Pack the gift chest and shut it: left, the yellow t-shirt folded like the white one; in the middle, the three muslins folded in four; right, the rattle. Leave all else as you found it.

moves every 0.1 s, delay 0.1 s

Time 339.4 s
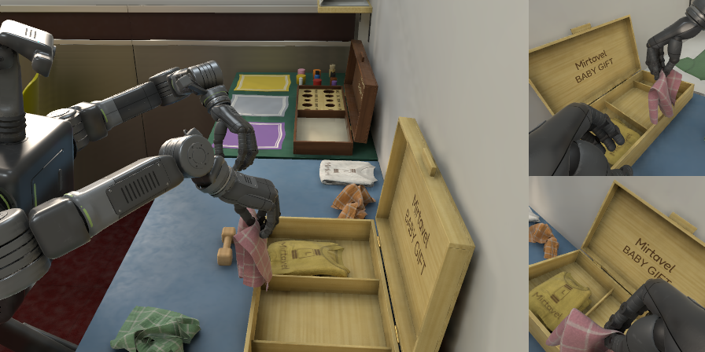C528 R489637454509598518597487521000t514536625i522549625m506550626r487547622l473549610e407602382 L473633507488589457413511548026t515474624i521433625m504433625r487432622l472430609e424619607

R468502518500500499500 L496489472491495501500e509494488
R470503518 L496491475493495501500
R473503516 L496492479494496501500
R480503512500499500500 L497494485495498501500
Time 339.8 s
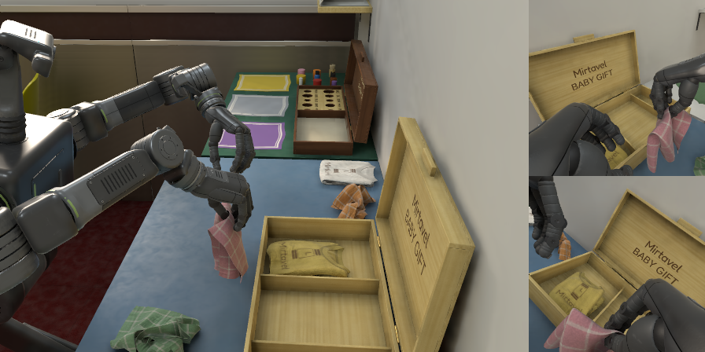C528 R475639462511598518597485521000t514536625i522549625m506550626r487547622l473549610e404600380 L472628495490583446409514539026t515474624i521433625m504433625r487432622l472430609e429617601

R486502508 L498496490497498500500
R493501504 L499497495499499500500
hold
hold
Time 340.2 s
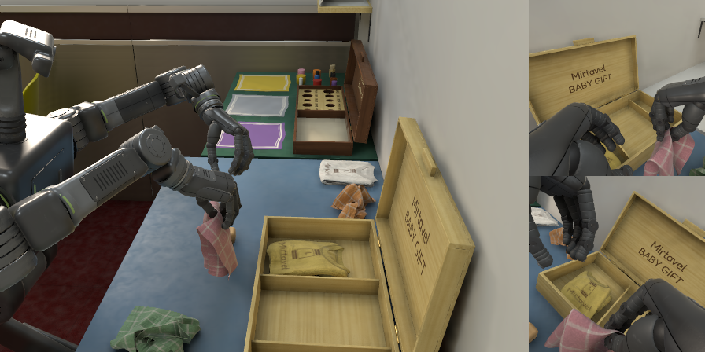C528 R471640464511598518597485521000t514536625i522549625m506550626r487547622l473549610e404600380 L471627492490582443408515538026t515474624i521433625m504433625r487432622l472430609e430617600

hold
hold
hold
hold
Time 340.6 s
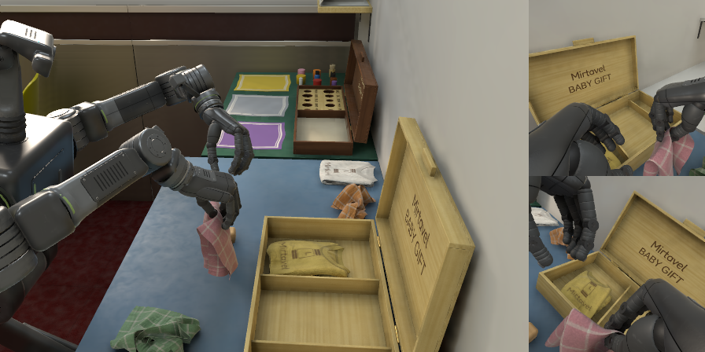C528 R471640464511598518597485521000t514536625i522549625m506550626r487547622l473549610e404600380 L471627492490582443409515538026t515474624i521433625m504433625r487432622l472430609e430617600

R499499500500500499500 L499500501
hold
L499499501
hold
hold
